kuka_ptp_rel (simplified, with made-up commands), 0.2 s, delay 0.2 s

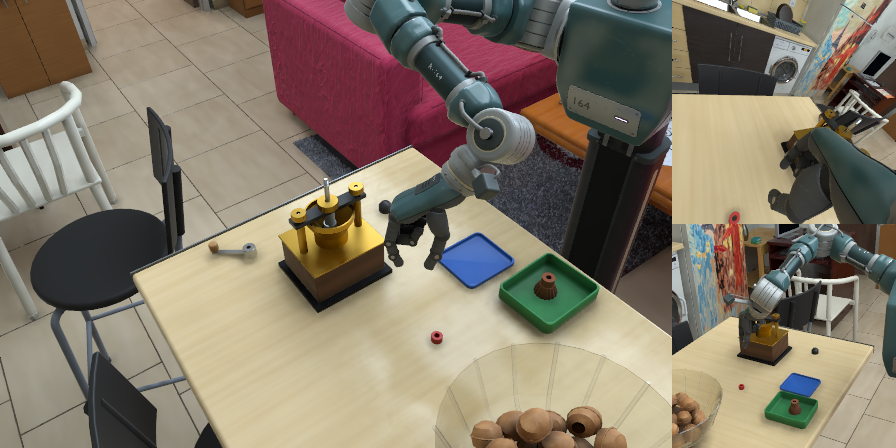R joints 112 18 -111 105 73 -91 141, 554 0 150, 18 14 -97, 63 -78 1, 17, tips 15 25 124, 15 69 125, 6 44 74, -10 40 66, -21 39 59. Torso joints 680. Camera 1013 424 796, -45 -59 -67, -76 65 -7

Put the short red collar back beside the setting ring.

PTP_REL {A1 -3.98, A2 -2.81, A3 -1.27, A4 -2.01, A5 -2.95, A6 0.73, A7 2.27}
GRIP(17.2)
